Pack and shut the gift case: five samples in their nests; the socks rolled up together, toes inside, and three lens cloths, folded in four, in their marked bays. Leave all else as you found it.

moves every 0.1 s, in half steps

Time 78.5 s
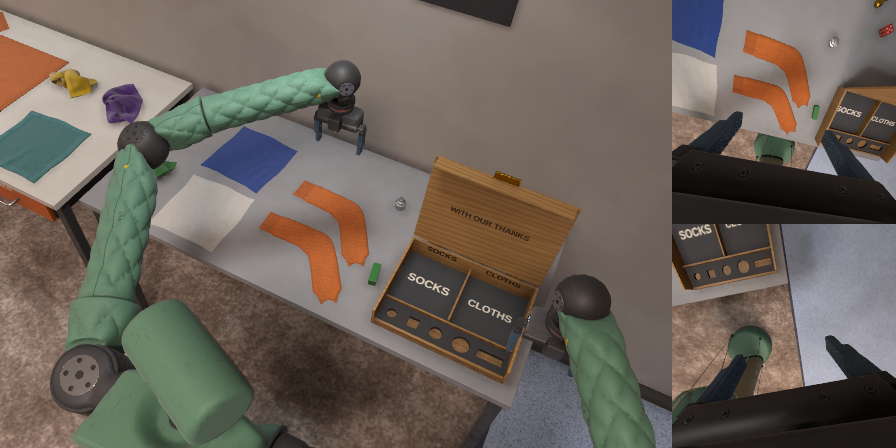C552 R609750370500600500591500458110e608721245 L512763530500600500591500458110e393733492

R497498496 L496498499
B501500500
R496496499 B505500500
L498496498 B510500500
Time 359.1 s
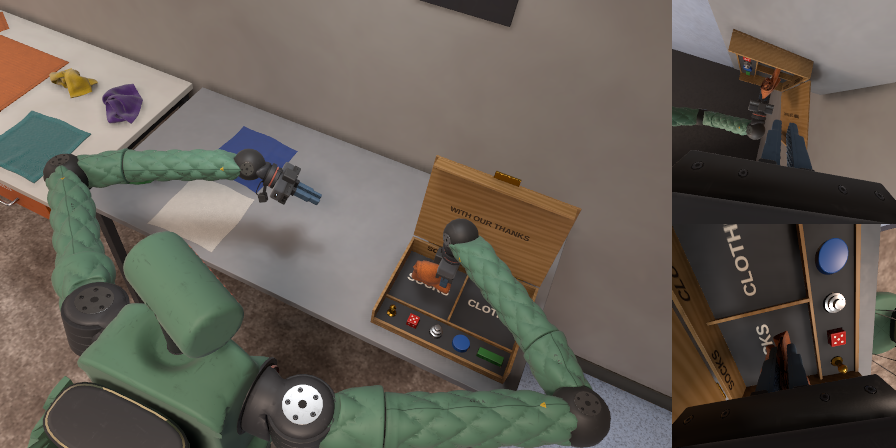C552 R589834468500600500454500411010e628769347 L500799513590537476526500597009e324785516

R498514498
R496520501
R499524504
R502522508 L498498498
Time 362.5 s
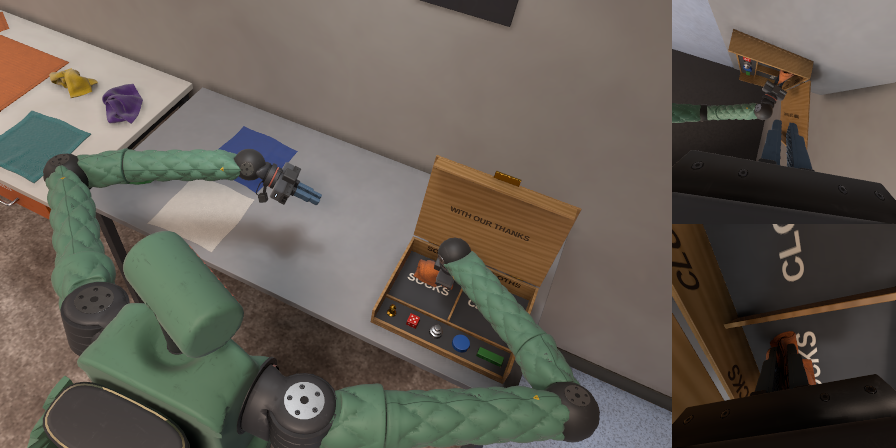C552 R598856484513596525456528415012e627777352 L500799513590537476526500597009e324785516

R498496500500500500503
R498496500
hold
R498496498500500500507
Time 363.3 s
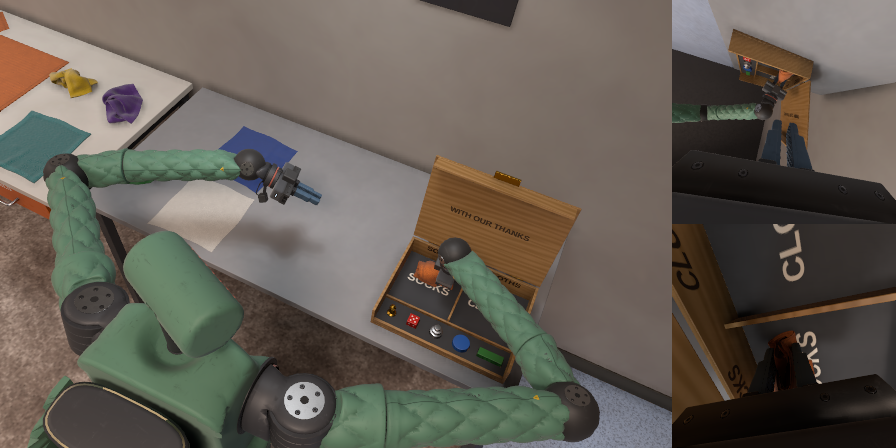C552 R598856485512596524456527415030e627777352 L500799513590537476526500597009e324785516

hold
R498496498500500500508
hold
R498498500500500500507
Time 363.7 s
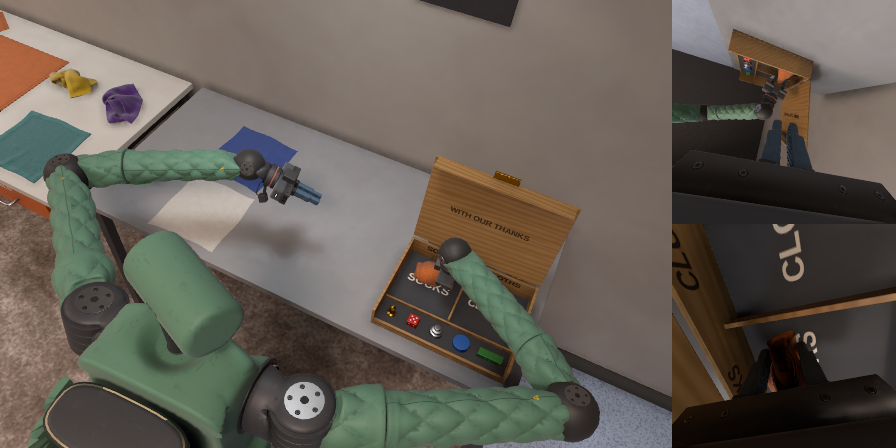C552 R598856484512596524455527415045e627777352 L500799513590537476526500597009e324785516

hold
R498496498500500500508
hold
R498496498500500498507
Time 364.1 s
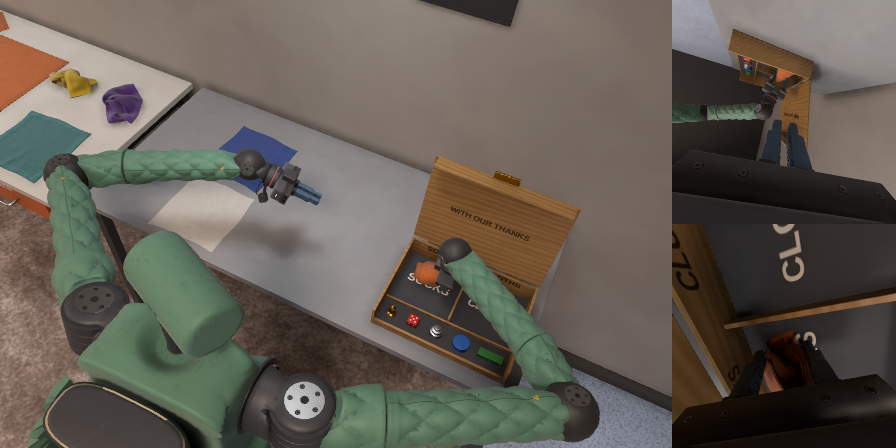C552 R598856484512596524455527415059e627777352 L500799513590537476526500597009e324785516

hold
hold
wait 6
R495488497
R495478495502500500503
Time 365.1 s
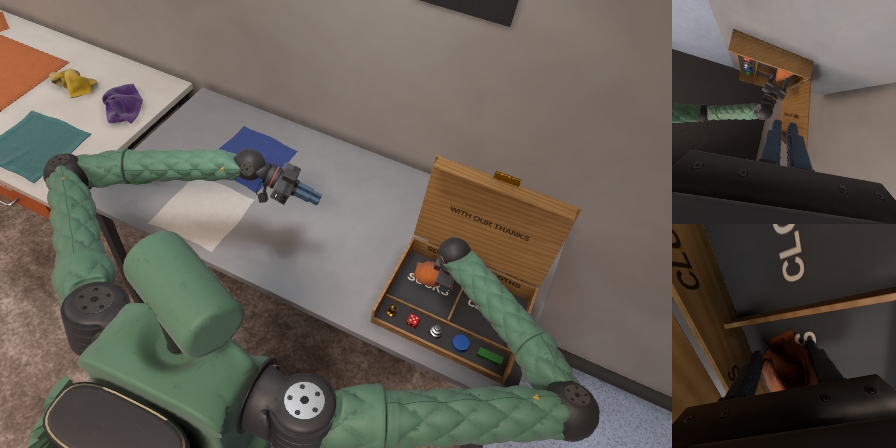C552 R598855484513596524456527415059e627776352 L500799513590537476526500597009e324785516

R494464491
R493454487500500500500e500482502
R491446486
R491444486
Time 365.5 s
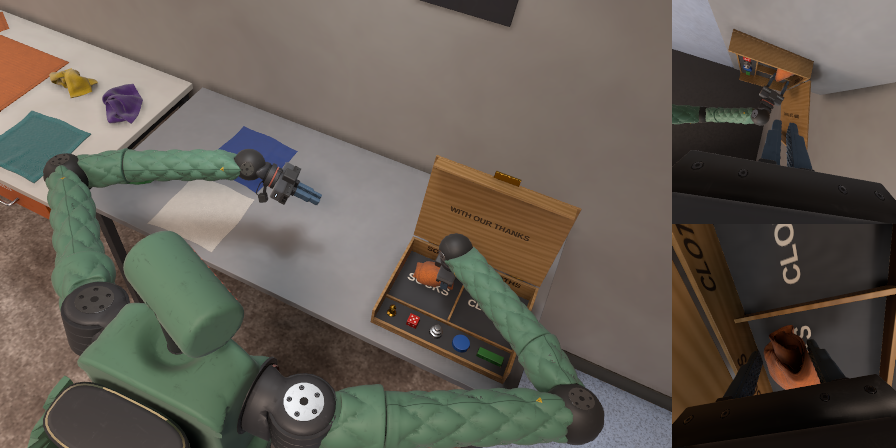C552 R597847482513596525456528415062e628773350 L500799513590537476526500597009e324785516

R490446484499500504500
R492446479498500509503
R490446473493498516500
R490446471491496524500
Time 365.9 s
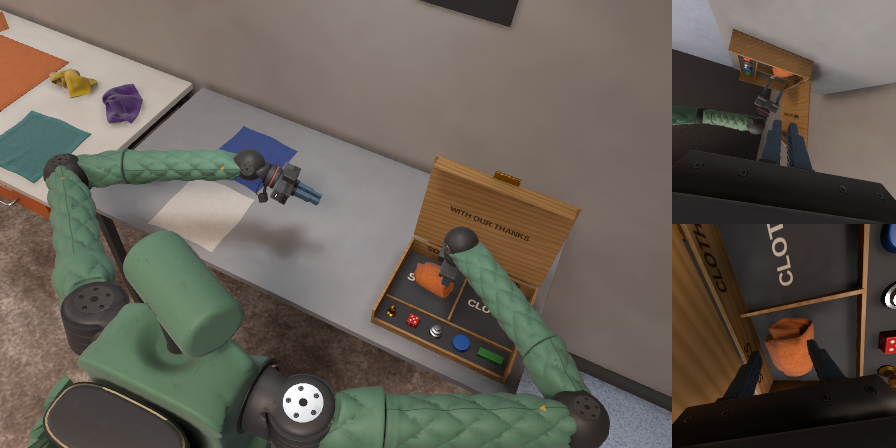C552 R595836478507597523455523414066e628770345 L500799513590537476526500597009e324785516

R490448469490496529500
R491450467490498529500
R492452469491498526500
R492456473493498524500
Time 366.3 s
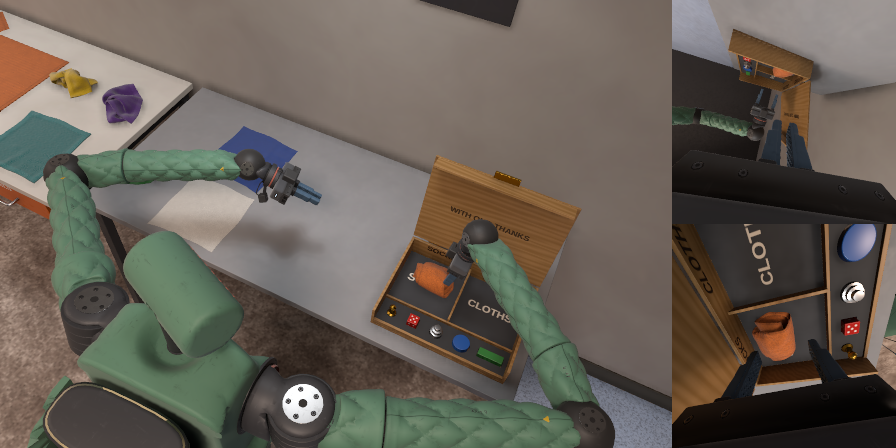C552 R594827472487598516453508412065e628769339 L500799513590537476526500597009e324785516

R492466479493498518500
R493476485494498511500
R494486493497498507500
hold
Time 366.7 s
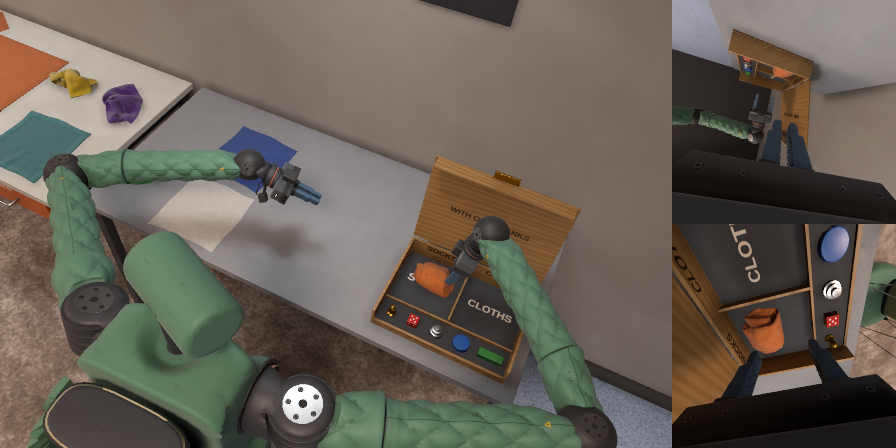C552 R593822469477597512454500411065e628768337 L500799513590537476526500597009e324785516

R498498498500500500500
hold
R498496498
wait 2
R484496499500500498497 L491500498503500505500
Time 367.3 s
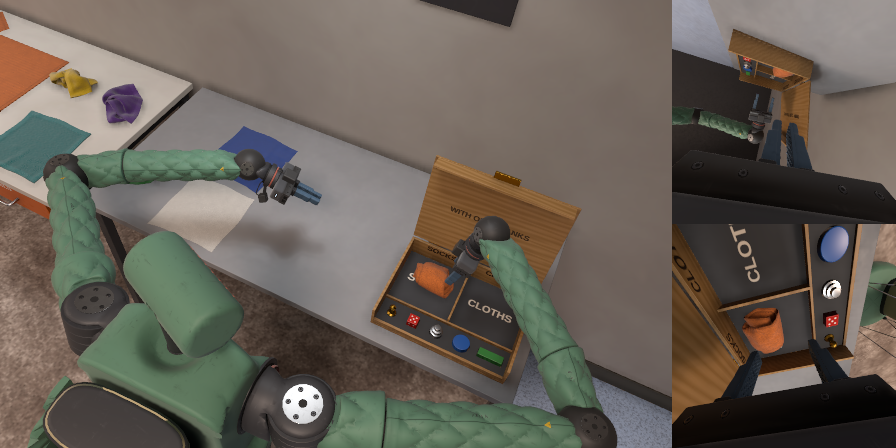C552 R593822469477597512454500411065e628768337 L500800513589538476526500597009e324785516

R465494501499500496494e503496526 L483504497504500511505
R441492500497500496500e501492535 L473506495508502519500e502488502
R427490501497500495496 L466512493509504525500e501470504
R413492502497498495500 L460516492510504531500
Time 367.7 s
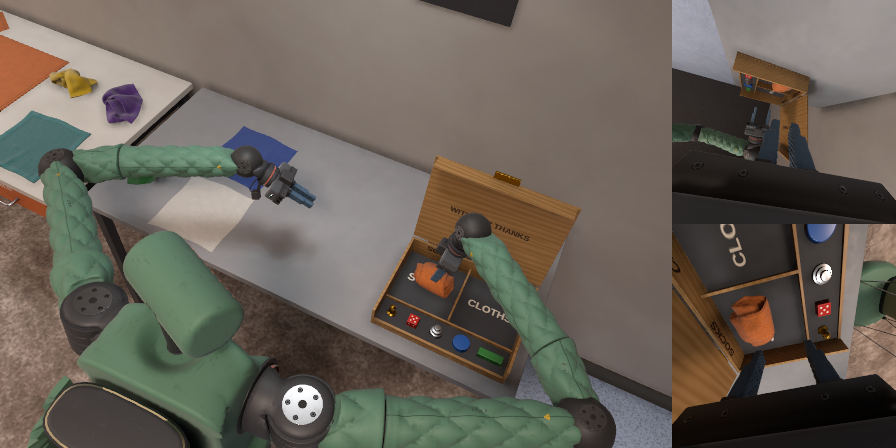C552 R583821469480597511454500411055e628767341 L495802512584549477527499596014e323780516

R411490502496498493495 L458512494511504532500
R406488501496498493500e498488562 L458514492511506532500
R406488501496498493496 L456516495513506532503
R407490503497498495500 L456514495513504532500
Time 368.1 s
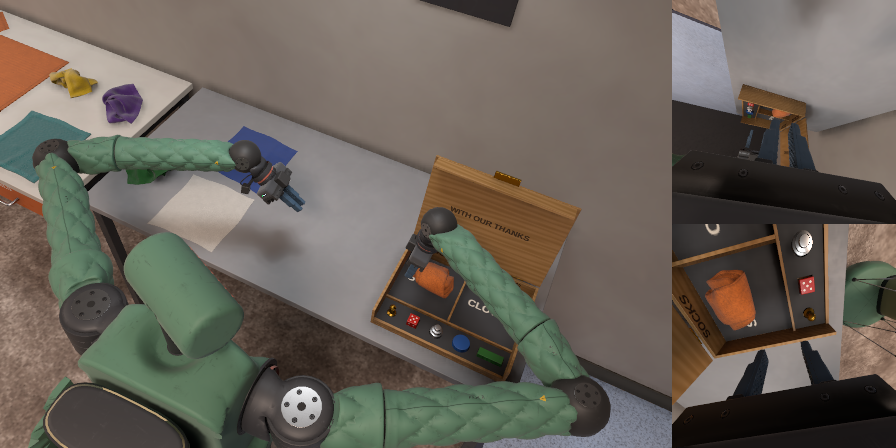C552 R562819470485599508455500410046e628765351 L486806511568571480531497595014e322771517

R404490501497498495496 L454510495513504534500
R408490501497500495500 L456512493511504534500e514460507
R410490500496500493496 L456512495511504532500
R409490503496498493500e487488586 L456512495511504532500
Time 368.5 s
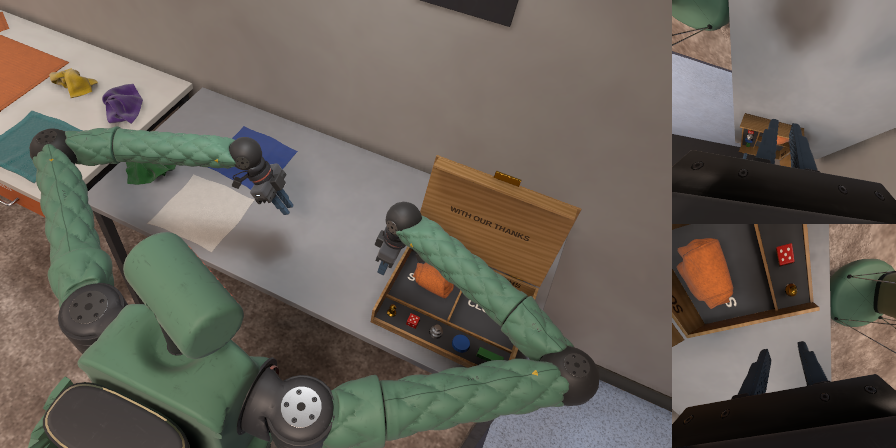C552 R543818470490599505456500410038e626764366 L476809511548586485534497594017e323763517

R406490501497498495495e483484587 L456512495511504532504
R409488503497498495500 L456510495513506532500
R408492501496498493496 L454514493513506534500
R409488503496498493500 L454508495513504534500
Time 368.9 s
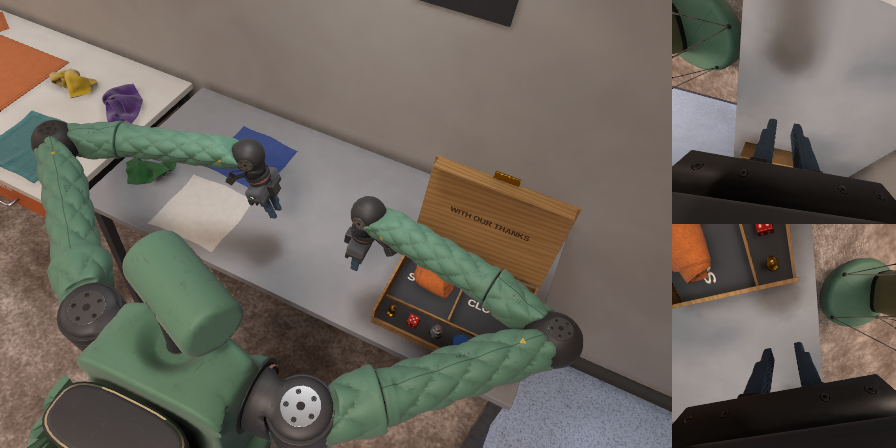C552 R524816471495600503457500410029e622760384 L467812510526596492538498592021e326756518

R408490501497498495496 L456510495511504534500
R414490499497500495500e465488589 L460506494510504531500
R420490500497500495500e462482585 L462506494510504529503
R439492500 L471504496508502521500
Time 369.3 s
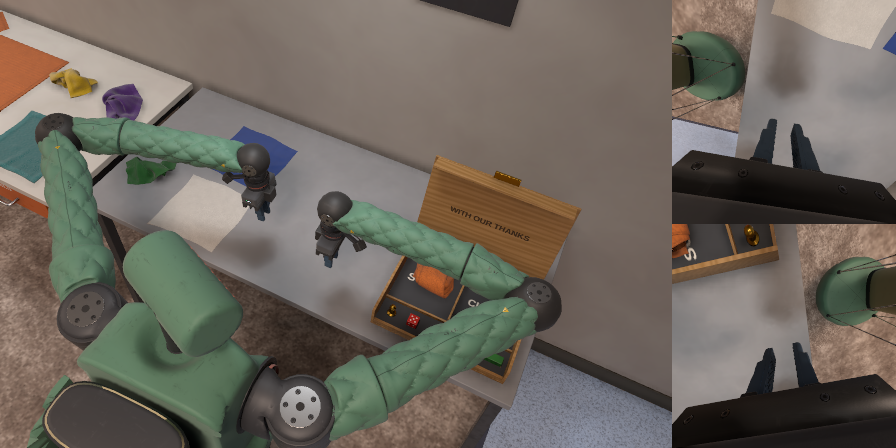C552 R507815472499600500458500409025e614756403 L459814509505600498541499591023e330752519

R459494498500498498500 L479502496505502515500
R481496498
R495496497500500500500
hold
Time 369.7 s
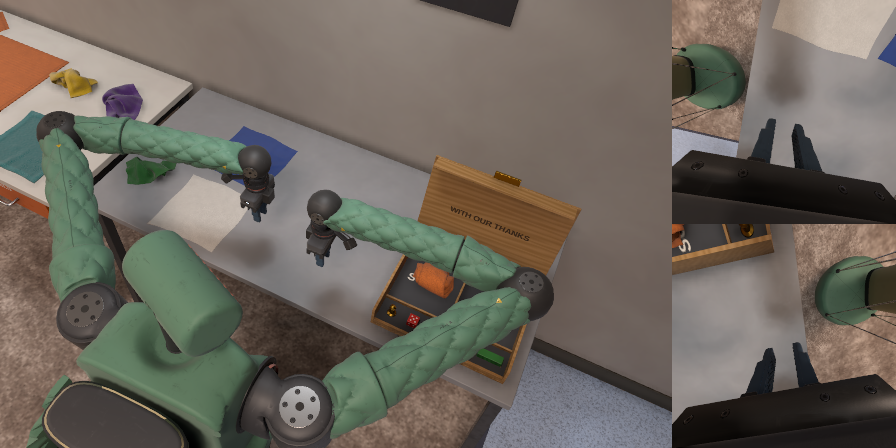C552 R503814472500600500458500409025e611755408 L457814509501600500542500591024e331750519

hold
R500498498
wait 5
R503498495 L503498495
hold
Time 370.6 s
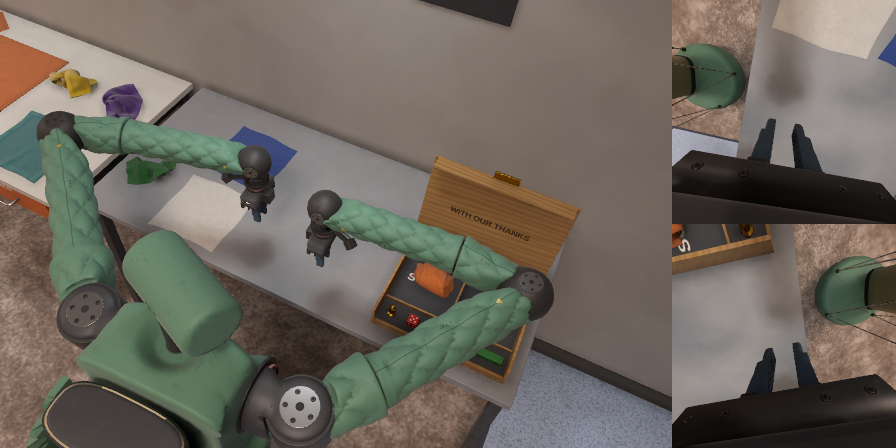C552 R503814472500600500458500409025e611755408 L457814509501600500542500591024e332750520

hold
hold
B500502500
B501507500
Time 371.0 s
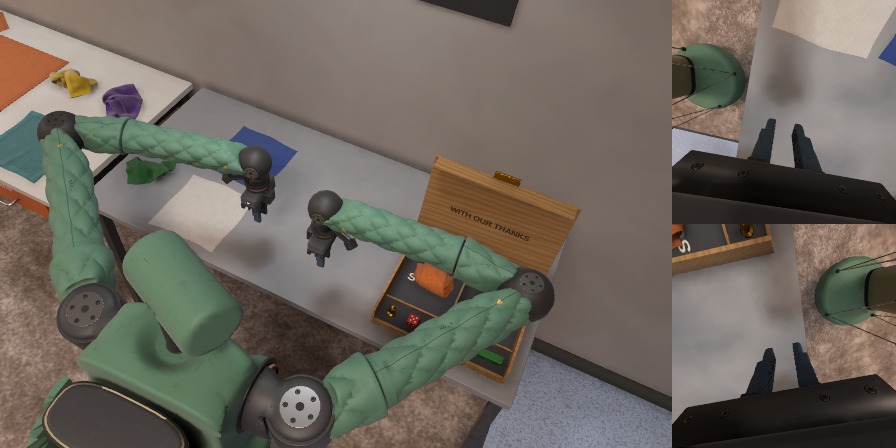C552 R503814472500600500458500409025e611755408 L457814509500600500542500591024e332750520

B503515500
B505523500
L495500503500500500500 B507531500
B508538500
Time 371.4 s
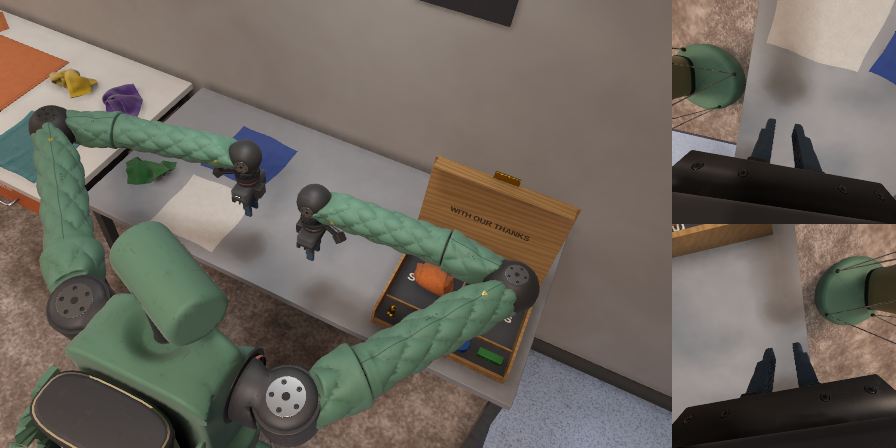C552 R494814478500600500458500409025e604755414 L449814516500600500542500591024e324750525

B510546500
B511551500
B512556500
B512560500
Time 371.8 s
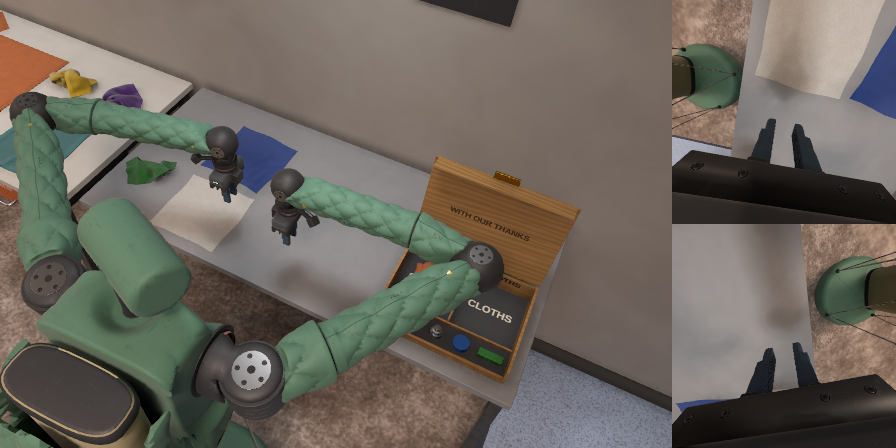C552 R477814491500600500458500409025e587755426 L431814529500600500542500591024e308750538

B513563500
B513564500
B514565500
B513563500
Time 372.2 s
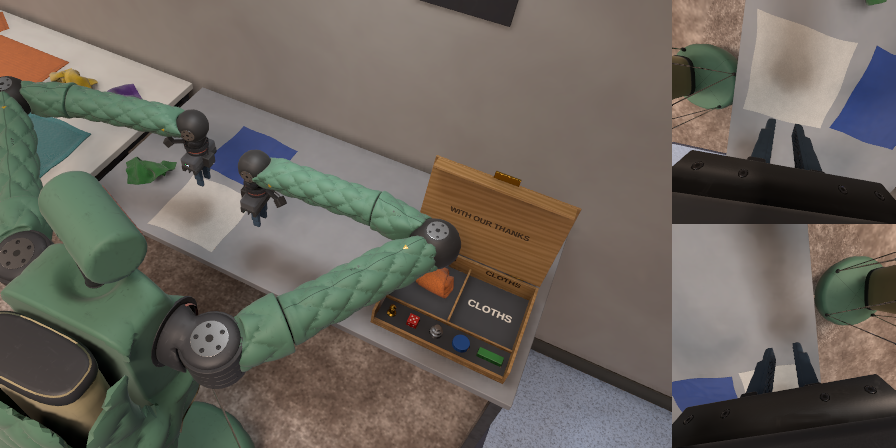C552 R455814507500600500458500409025e566755441 L409814545500600500542500591024e287750554

B513561500
L501496496 B512557500
B511552500
B509546500
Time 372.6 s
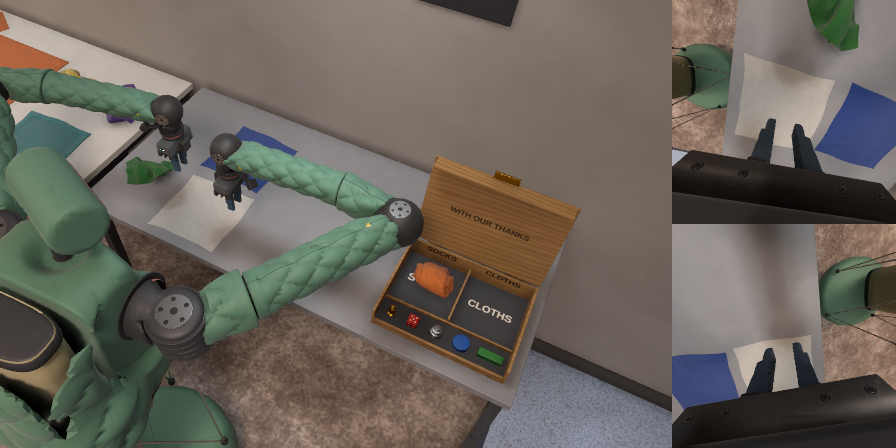C552 R436814521500600500458500409025e546755456 L390814559500600500542500591024e267750568

B508541500
B507532500
B506525500
B503516500
